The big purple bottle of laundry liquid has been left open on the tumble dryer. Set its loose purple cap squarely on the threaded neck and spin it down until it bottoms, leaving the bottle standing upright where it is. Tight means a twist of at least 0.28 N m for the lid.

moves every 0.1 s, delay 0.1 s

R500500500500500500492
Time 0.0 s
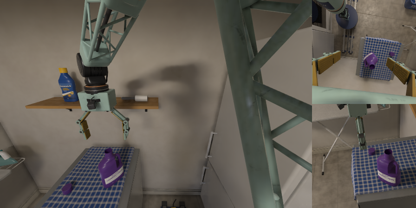C520 R436582353500600500400500500176e512455273

R493504501500496500500
R481510503500489500483
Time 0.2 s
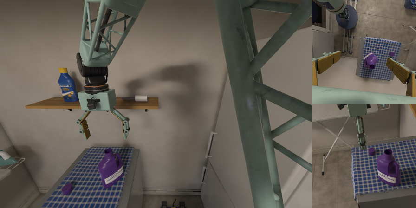C520 R436583353500600500400500500176e512455273

R468518506500484500500
R459522508500483500489
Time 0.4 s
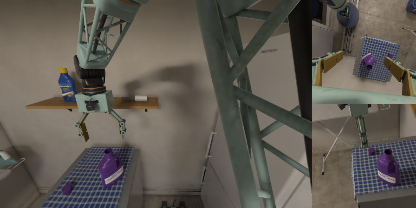C520 R431585354500600500401500490160e510457275

R455524508500483500500
R452526508500483501491
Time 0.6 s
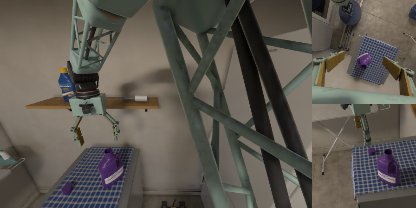C520 R422590355501600500403501477151e503460279

R451526508501483501500
R452526509501484502491
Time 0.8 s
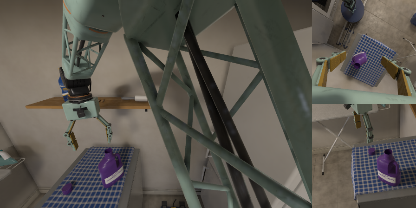C520 R412596357502600499406501465143e494464284

R451526508501484502500
R452527509501483502491
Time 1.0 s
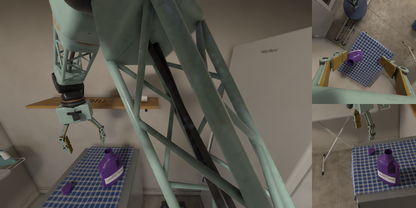C520 R402601359502600499411501454135e486469289

R452528508501483502500
R454529509501484503491
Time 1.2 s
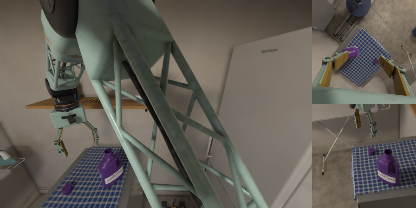C520 R392606361502600499418502443127e477475293

R455530509501483503500
R455532508501483503491
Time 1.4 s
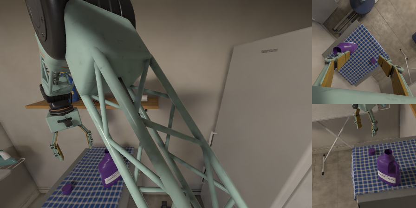C520 R382613362502600499425501434119e469482296

R456534508501483502500
R458536508501483502491
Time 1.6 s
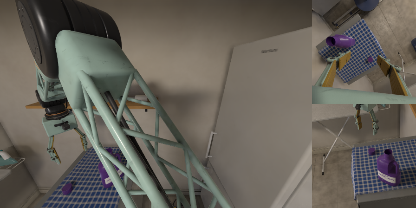C520 R373619364502600499434501425111e462489299

R460539507501483503500
R463541507501484503492
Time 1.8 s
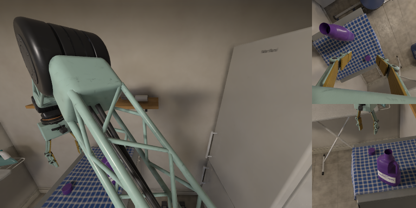C520 R364627366502600499444501417102e454497303

R466543507501484503500
R468545506501483503500
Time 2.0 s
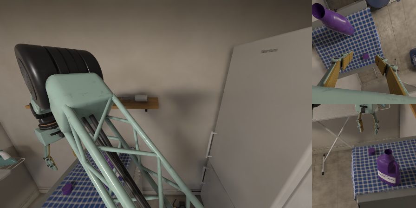C520 R357636367502600499455500411095e447505305

R471548505501483502500
R475549504501483502500
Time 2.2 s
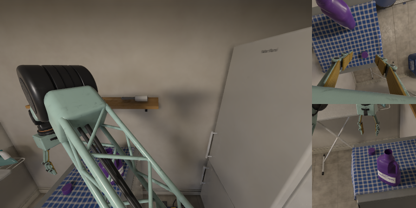C520 R350645368502600499466499406095e441513308

R479551504501483503500
R483552504501483503500
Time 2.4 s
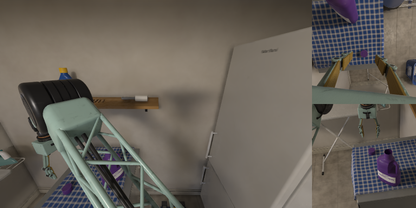C520 R345656369502600499479499402095e435522310

R487552503501484502500
R490551502501484502500
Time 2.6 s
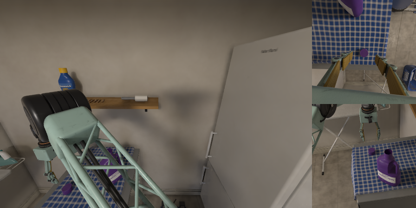C520 R342667370502600499491499400095e431529312

R494544501501483502500
R497535501501483502500
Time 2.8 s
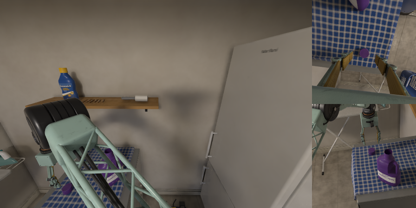C520 R340678370502600499503499400095e427537314

R499522500501488502500
R500509500501495502500
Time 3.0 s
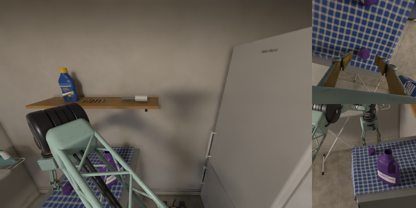C520 R340685370502600499515499401095e425541315

hold
hold
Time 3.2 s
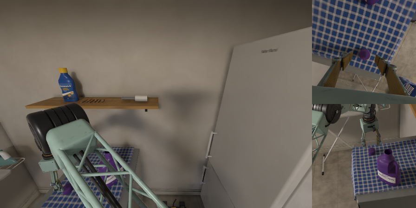C520 R340686370501600500518500402095e425542315

R499502500500500500495
R498510499
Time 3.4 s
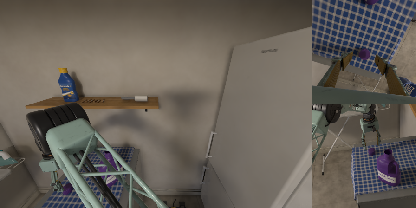C520 R340686370500600500517500402095e425541315

R497521497500500500489
R498532496
